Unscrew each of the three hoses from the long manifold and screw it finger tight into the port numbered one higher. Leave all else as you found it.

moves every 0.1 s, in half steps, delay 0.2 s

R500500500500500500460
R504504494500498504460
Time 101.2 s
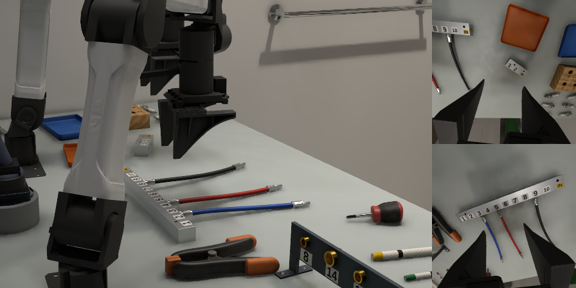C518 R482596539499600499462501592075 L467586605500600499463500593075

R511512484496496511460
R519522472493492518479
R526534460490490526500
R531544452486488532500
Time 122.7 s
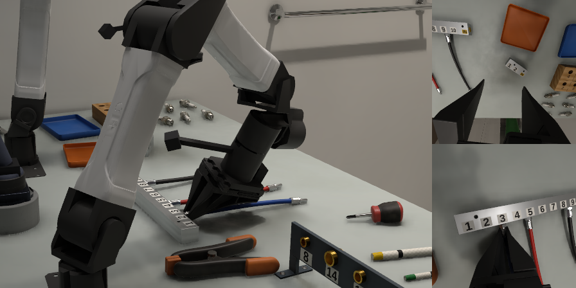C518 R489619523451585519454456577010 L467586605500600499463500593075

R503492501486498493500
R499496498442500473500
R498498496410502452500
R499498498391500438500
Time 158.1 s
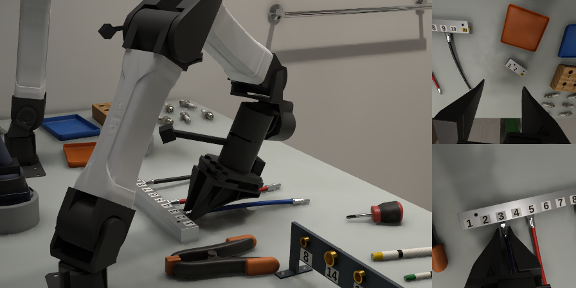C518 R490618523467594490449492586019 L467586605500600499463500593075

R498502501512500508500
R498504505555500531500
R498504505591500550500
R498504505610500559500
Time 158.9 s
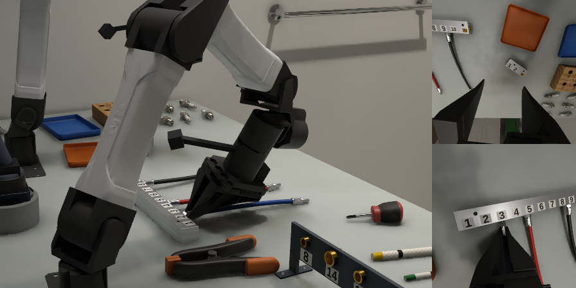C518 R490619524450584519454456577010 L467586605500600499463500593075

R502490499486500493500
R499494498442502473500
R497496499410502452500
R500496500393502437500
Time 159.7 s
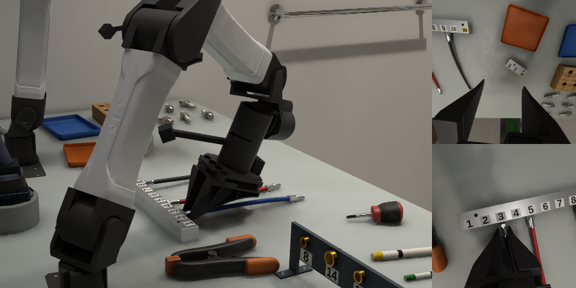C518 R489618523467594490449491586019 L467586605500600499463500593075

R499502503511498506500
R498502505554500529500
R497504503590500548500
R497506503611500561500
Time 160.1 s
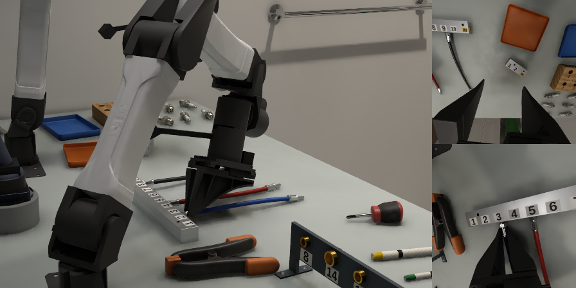C518 R490618523480592468449519584010 L467586605500600499463500593075

R496506502616498563500
R497508499598498549500
R499506498568498532510
R504498498524498509509
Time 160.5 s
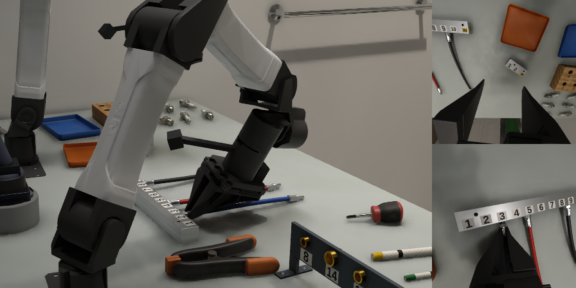C518 R490619524450584519454455576010 L467586605500600499463500593075

R504490500484500494500
R502494499442502473500
R499498498410504452500
R500498500393502437500
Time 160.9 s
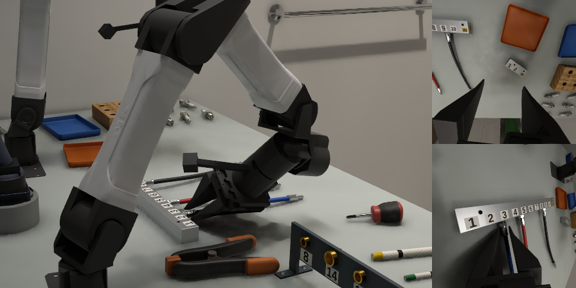C518 R490618524441571538460433563019 L467586605500600499463500593075

R501494502389502435500
R503498501409502446500
R502506499434500463487
R498506496473500488500
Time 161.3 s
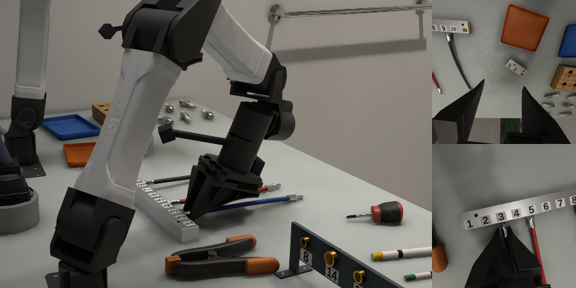C518 R489618523467594490449491586019 L467586605500600499463500593075

R497502503512500508500
R496502506552500530500
R496502506589502549500
R496504506613500560500
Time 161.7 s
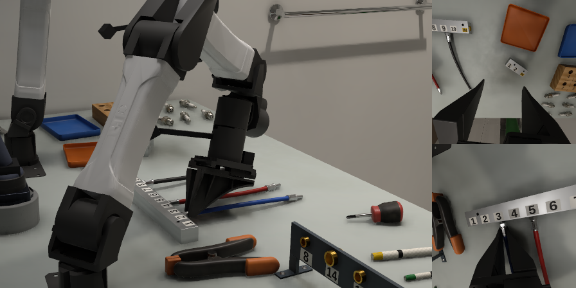C518 R490618523480593468449518584010 L467586605500600499463500593075

R495504504616498561500
R496504500598498549500
R497502497569498534510
R502496499526498510509
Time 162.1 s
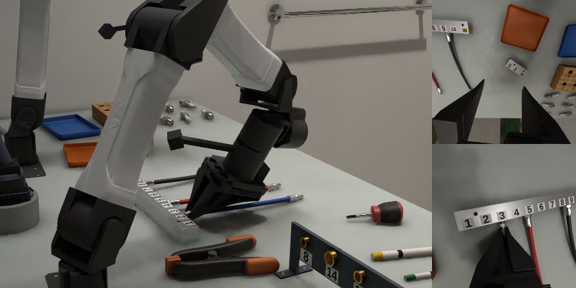C518 R490619524451585519453456577010 L467586605500600499463500593075

R503490501486500493500
R500494500442502473500
R499496498410504452500
R498496501391502438500
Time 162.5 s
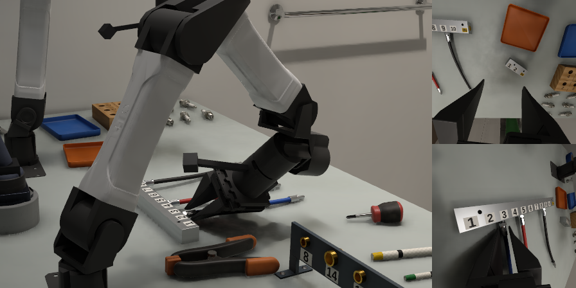C518 R490618524441571538460433563019 L467586605500600499463500593075

R500492500389502435500
R502498499409502446500
R501506497434500463487
R497506497459500481500
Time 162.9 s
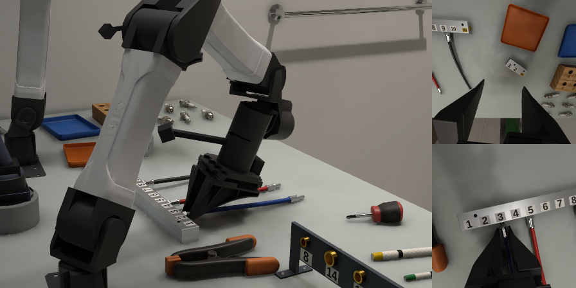C518 R489618524468594489449492586019 L467586605500600499463500593075

hold
R497506503492502497500
hold
hold
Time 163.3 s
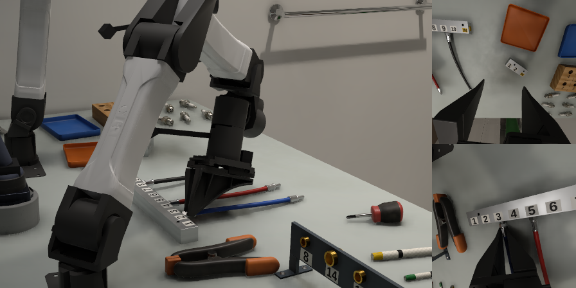C518 R490618523483591462450525583010 L467586605500600499463500593075

R500504504505504502500
R500502504517504510500
R496504506551502528500
R496502506588502547500
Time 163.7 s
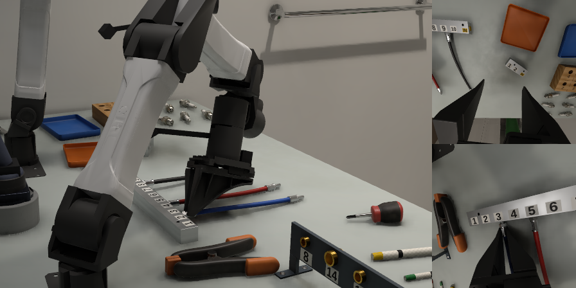C518 R490618523483591462450525583010 L467586605500600499463500593075

R497502503613500560500
R496502502616498561500
R498500501590498546500
R499500498558498527510
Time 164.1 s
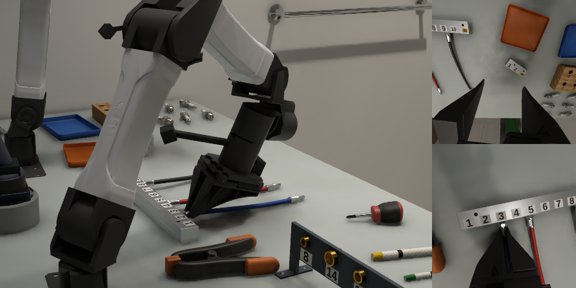C518 R490618523457590508451469582010 L467586605500600499463500593075

R504494500523498508509
R503490503491500495500
R503494501452502475500
R500500500416502456500
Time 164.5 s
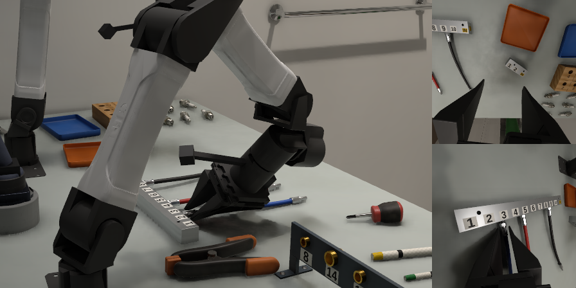C518 R490618524444576533457439567019 L467586605500600499463500593075

R499502503394502441500
R501502502391502438500
R502504499413502450500
R500506496443500468487
